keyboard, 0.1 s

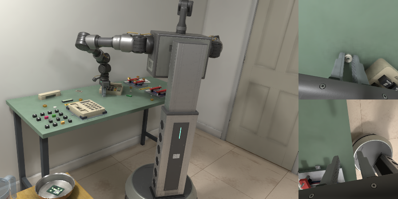R 342 596 2034, 0 100 0, 76 0 -65, 38. L -287 678 1834, 0 100 0, -45 0 89, 17. Base. Camera 692, 4 35 94, 99 -10 0

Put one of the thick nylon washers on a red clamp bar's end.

L> r3 x6
